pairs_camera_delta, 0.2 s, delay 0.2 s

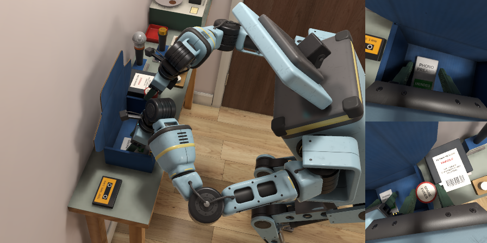R -107 -102 1364, -47 46 75, 34 -69 64, 49. L -170 72 1317, -50 51 70, 17 -74 66, 66. Base. Camera 1093, 7 -65 -76

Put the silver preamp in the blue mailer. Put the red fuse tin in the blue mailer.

R: position x=-5 y=+16 z=-14 grip=-3 | L: position x=+23 y=-24 z=-83 rotation rx=+0.4 ry=-1.0 rz=+0.9 grip=+8 | base forward=+0 left=+0 turn_left=+0.0
